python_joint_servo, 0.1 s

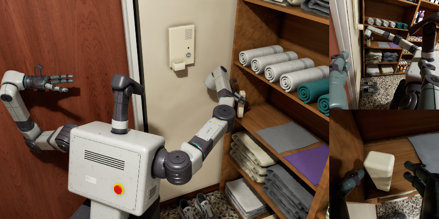R joints 118 21 -86 43 -143 84 -15, 915 -353 137, 48 -66 -58, -81 -59 0, 75, tips 0 -47 145, 12 45 147, -12 45 147. L joints 42 57 84 137 150 -94 117, 260 331 419, 50 -85 -15, -85 -52 10, 126, tips 0 75 145, 12 -74 147, -12 -74 147. Torso joints 90. Camera -613 -554 981, 77 36 -53, 40 -92 -3
right.servo_j([2.055, 0.362, -1.505, 0.749, -2.499, 1.470, -0.267])
right.gripper.move(0.075)
right.move_thumb(0.000, -0.047, 0.145)
right.move_index(0.012, 0.045, 0.147)
right.move_middle(-0.012, 0.045, 0.147)
left.servo_j([0.736, 0.993, 1.458, 2.388, 2.626, -1.646, 2.045])
left.gripper.move(0.126)
left.move_thumb(0.000, 0.075, 0.145)
left.move_index(0.012, -0.074, 0.147)
left.move_middle(-0.012, -0.074, 0.147)
torso.move(0.090)

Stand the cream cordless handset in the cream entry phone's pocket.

right.servo_j([2.050, 0.361, -1.504, 0.738, -2.501, 1.457, -0.269])
right.gripper.move(0.076)
